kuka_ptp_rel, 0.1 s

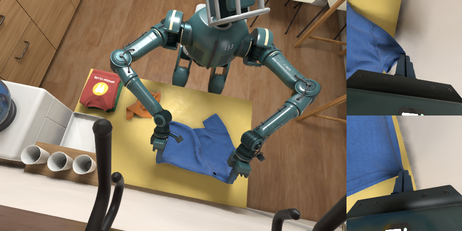R joints 102 34 -108 90 -120 53 -17, 648 -145 883, 69 8 -72, 72 -7 69, 2. L joints 113 31 -115 79 77 -49 -30, 685 173 951, 70 -7 -71, 71 7 70, 2. Torso joints 261. Base. Camera 750 -115 1796, -33 -1 -94, -20 98 6

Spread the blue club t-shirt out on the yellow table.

R: PTP_REL {A1 -1.15, A2 -1.43, A3 -0.16, A4 -2.99, A5 0.60, A6 -0.89, A7 -1.46}
R: GRIP(3.6)
L: PTP_REL {A1 -1.91, A2 -1.27, A3 0.18, A4 -2.95, A5 0.10, A6 1.18, A7 -1.17}
L: GRIP(1.8)
